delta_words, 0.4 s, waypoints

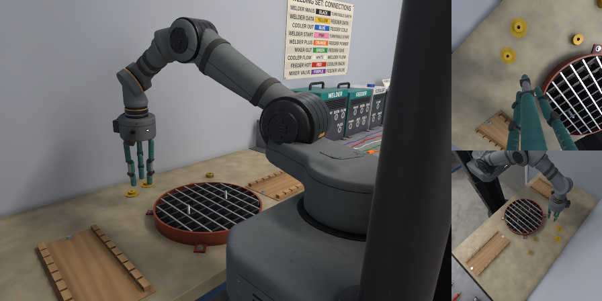R -259 354 855, -5 100 9, 71 -3 70, 37. Base. Camera 440, 0 30 95, 100 1 0

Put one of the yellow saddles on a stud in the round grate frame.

R left 46 down 10 away 51 tipaway 3 ccw 23 B500500500
